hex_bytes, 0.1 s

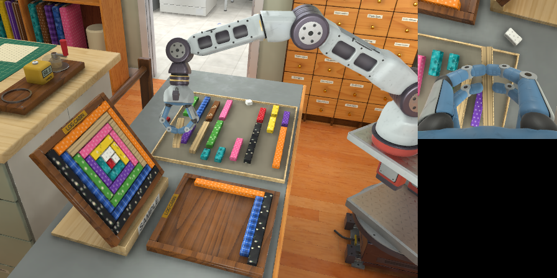R -85 691 1010, -3 90 -43, -100 -1 4, 0, tips 18 -8 131, 18 4 131, -18 16 131, -18 -16 131. Base. Camera 758, 1 58 82, 100 -2 0

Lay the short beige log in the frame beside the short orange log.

8A27948398647E4739FFF800800800800800800800800800800800800800800800
